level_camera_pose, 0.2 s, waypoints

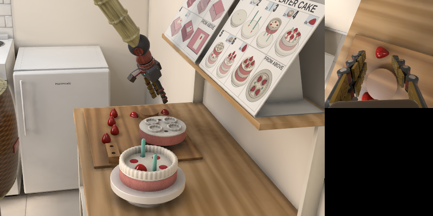R 16 627 1650, 31 86 39, 58 15 -80, 53. Base. Camera 1611, 2 38 92, 100 -4 0
R504657663531586539558515420053 B500500500

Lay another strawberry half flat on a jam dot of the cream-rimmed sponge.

R505657663533585541562513422053
